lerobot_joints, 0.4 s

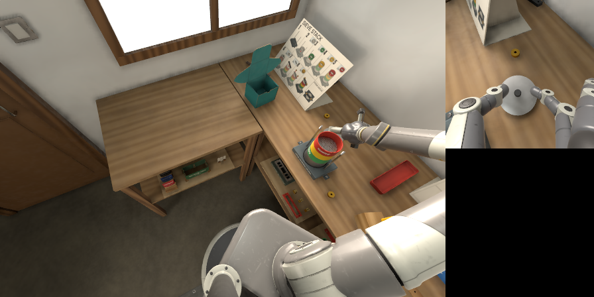R joints 38 60 34 99 -24 0 64, 757 -34 69, 56 27 -78, 41 -91 -2, 43, tips 0 -34 176, 30 123 158, 0 32 178, -30 124 157. Torso joints 844. Base. Camera -4 189 875, 41 24 -88, 51 -86 0
{"j1.pos": 37.7, "j2.pos": 59.5, "j3.pos": 34.4, "j4.pos": 99.0, "j5.pos": -23.6, "j6.pos": 0.0, "j7.pos": 64.5, "grip.pos": 28, "thumb_x.pos": 0.0, "thumb_y.pos": -34.1, "thumb_z.pos": 175.8, "index_x.pos": 30.3, "index_y.pos": 123.1, "index_z.pos": 158.5, "middle_x.pos": 0.0, "middle_y.pos": 31.8, "middle_z.pos": 177.8, "ring_x.pos": -30.3, "ring_y.pos": 124.4, "ring_z.pos": 156.9, "t1.pos": 844.0, "forward.pos": 0.0, "left.pos": 0.0, "turn_left.pos": 0.0}

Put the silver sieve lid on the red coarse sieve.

{"j1.pos": 37.5, "j2.pos": 59.7, "j3.pos": 34.2, "j4.pos": 99.0, "j5.pos": -23.5, "j6.pos": -0.2, "j7.pos": 64.5, "grip.pos": 28, "thumb_x.pos": 0.0, "thumb_y.pos": -33.1, "thumb_z.pos": 175.8, "index_x.pos": 30.3, "index_y.pos": 124.9, "index_z.pos": 157.2, "middle_x.pos": 0.0, "middle_y.pos": 31.6, "middle_z.pos": 177.7, "ring_x.pos": -30.3, "ring_y.pos": 124.5, "ring_z.pos": 156.8, "t1.pos": 844.0, "forward.pos": 0.1, "left.pos": 0.0, "turn_left.pos": 0.0}
